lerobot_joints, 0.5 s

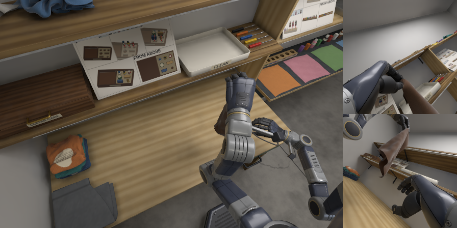R joints 14 -6 12 94 101 -70 -94, 467 -157 192, 64 60 -48, 36 32 88, 45, tips 15 17 124, 21 77 125, 4 77 125, -12 77 121, -28 80 109. L joints -2 64 1 117 34 -84 0, 504 58 621, 71 -50 -50, -41 29 -87, 0, tips 16 -40 126, 21 -52 126, 6 -52 127, -13 -47 122, -28 -49 109. Torso joints 677. Base. Camera 222 429 1063, 50 -22 -84, -42 -91 -1
{"right_j1.pos": 14.4, "right_j2.pos": -5.5, "right_j3.pos": 12.4, "right_j4.pos": 93.9, "right_j5.pos": 100.6, "right_j6.pos": -70.1, "right_j7.pos": -94.3, "right_grip.pos": 47, "right_thumb_x.pos": 14.9, "right_thumb_y.pos": 17.1, "right_thumb_z.pos": 124.3, "right_index_x.pos": 21.0, "right_index_y.pos": 77.1, "right_index_z.pos": 125.3, "right_middle_x.pos": 3.7, "right_middle_y.pos": 76.6, "right_middle_z.pos": 125.1, "right_ring_x.pos": -12.2, "right_ring_y.pos": 77.3, "right_ring_z.pos": 121.4, "right_little_x.pos": -27.8, "right_little_y.pos": 79.5, "right_little_z.pos": 109.0, "left_j1.pos": -1.8, "left_j2.pos": 63.9, "left_j3.pos": 0.8, "left_j4.pos": 116.9, "left_j5.pos": 33.6, "left_j6.pos": -83.9, "left_j7.pos": -0.2, "left_grip.pos": 0, "left_thumb_x.pos": 15.5, "left_thumb_y.pos": -40.0, "left_thumb_z.pos": 125.8, "left_index_x.pos": 21.2, "left_index_y.pos": -52.4, "left_index_z.pos": 126.2, "left_middle_x.pos": 5.8, "left_middle_y.pos": -51.7, "left_middle_z.pos": 127.2, "left_ring_x.pos": -12.7, "left_ring_y.pos": -47.1, "left_ring_z.pos": 122.0, "left_little_x.pos": -27.9, "left_little_y.pos": -48.8, "left_little_z.pos": 109.2, "t1.pos": 676.8, "forward.pos": 0.0, "left.pos": 0.0, "turn_left.pos": 0.0}

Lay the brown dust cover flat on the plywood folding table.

{"right_j1.pos": 11.2, "right_j2.pos": -6.7, "right_j3.pos": 5.6, "right_j4.pos": 85.0, "right_j5.pos": 116.2, "right_j6.pos": -67.5, "right_j7.pos": -111.3, "right_grip.pos": 47, "right_thumb_x.pos": 14.5, "right_thumb_y.pos": 16.4, "right_thumb_z.pos": 124.5, "right_index_x.pos": 21.6, "right_index_y.pos": 77.2, "right_index_z.pos": 126.1, "right_middle_x.pos": 3.6, "right_middle_y.pos": 76.9, "right_middle_z.pos": 125.4, "right_ring_x.pos": -12.1, "right_ring_y.pos": 77.2, "right_ring_z.pos": 121.1, "right_little_x.pos": -27.7, "right_little_y.pos": 79.7, "right_little_z.pos": 109.0, "left_j1.pos": -1.8, "left_j2.pos": 63.9, "left_j3.pos": 0.8, "left_j4.pos": 116.9, "left_j5.pos": 33.6, "left_j6.pos": -83.9, "left_j7.pos": -0.1, "left_grip.pos": 0, "left_thumb_x.pos": 20.1, "left_thumb_y.pos": -82.6, "left_thumb_z.pos": 102.7, "left_index_x.pos": 19.1, "left_index_y.pos": -29.2, "left_index_z.pos": 114.7, "left_middle_x.pos": 4.8, "left_middle_y.pos": -36.9, "left_middle_z.pos": 119.2, "left_ring_x.pos": -12.7, "left_ring_y.pos": -47.0, "left_ring_z.pos": 122.0, "left_little_x.pos": -27.8, "left_little_y.pos": -49.6, "left_little_z.pos": 109.2, "t1.pos": 676.9, "forward.pos": 0.2, "left.pos": 0.0, "turn_left.pos": 0.0}
